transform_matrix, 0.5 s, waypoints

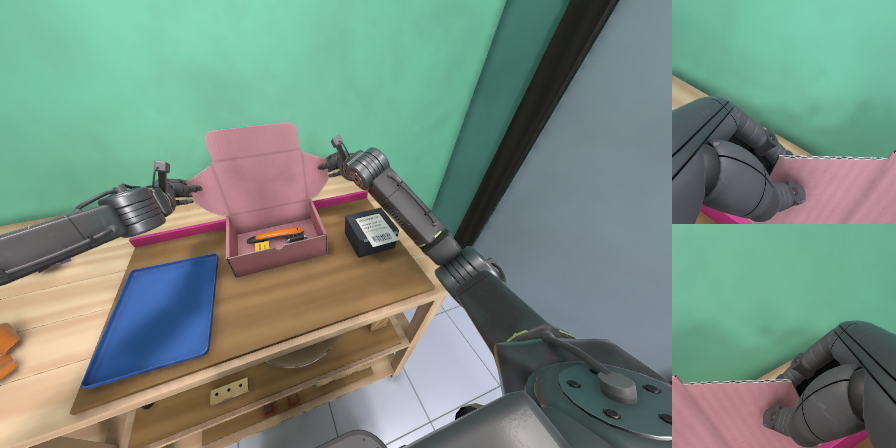R 708 -189 209, 60 64 -48, 74 -68 1, 0, tips 12 34 104, 17 44 105, 4 45 106, -10 48 102, -24 42 92. L 709 139 207, 60 -64 -48, -73 -68 0, 0, tips 12 -33 104, 18 -44 105, 3 -46 106, -10 -47 103, -23 -41 92. Base. Camera 134 -28 524, 70 -25 -67, -33 -94 0
right matrix: 0.320 0.737 0.596 0.708 0.356 -0.676 0.645 -0.189 0.878 0.006 -0.478 0.209; gripper: 0.000; thumb: 0.012 0.034 0.104; index: 0.017 0.044 0.105; middle: 0.004 0.045 0.106; ring: -0.010 0.048 0.102; little: -0.024 0.042 0.092
left matrix: 0.325 -0.732 0.599 0.709 -0.352 -0.681 -0.642 0.139 0.878 -0.002 -0.479 0.207; gripper: 0.000; thumb: 0.012 -0.033 0.104; index: 0.018 -0.044 0.105; middle: 0.003 -0.046 0.106; ring: -0.010 -0.047 0.103; little: -0.023 -0.041 0.092
base: 0.000 0.000 0.000

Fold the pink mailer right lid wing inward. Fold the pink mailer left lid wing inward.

right matrix: 0.331 0.470 0.818 0.713 0.184 -0.883 0.432 -0.158 0.925 0.007 -0.379 0.202; thumb: 0.016 0.047 0.099; index: 0.017 0.039 0.102; middle: 0.004 0.038 0.103; ring: -0.010 0.043 0.100; little: -0.024 0.041 0.092
left matrix: 0.330 -0.468 0.820 0.714 -0.177 -0.884 -0.433 0.116 0.927 -0.003 -0.374 0.201; thumb: 0.015 -0.048 0.098; index: 0.017 -0.037 0.102; middle: 0.004 -0.039 0.103; ring: -0.010 -0.041 0.101; little: -0.023 -0.040 0.092
